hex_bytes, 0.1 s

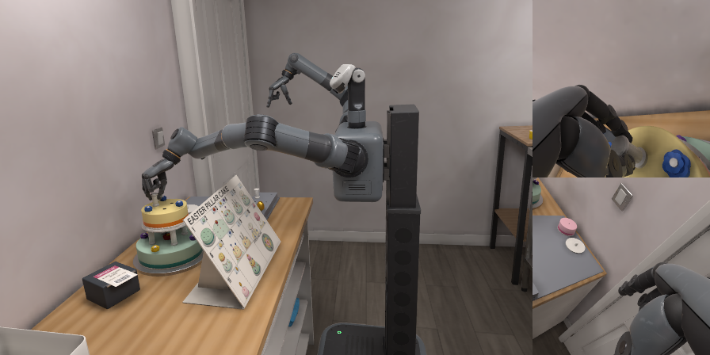R 45 236 2081, 1 100 0, -98 1 -18, 71, tips 17 -13 122, 29 104 124, 6 43 75, -13 40 66. L -423 438 1335, -6 99 -9, 89 10 44, 2, tips 16 -34 123, 25 -61 124, 6 -45 63, -14 -43 57. Base. Camera 671, -2 29 96, 100 8 0

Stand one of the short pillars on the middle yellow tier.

8008008008008008004508008008008008008008008008008008008007F97F57CB800800800FF37EE84A8198067B3820800800800800800800800800800
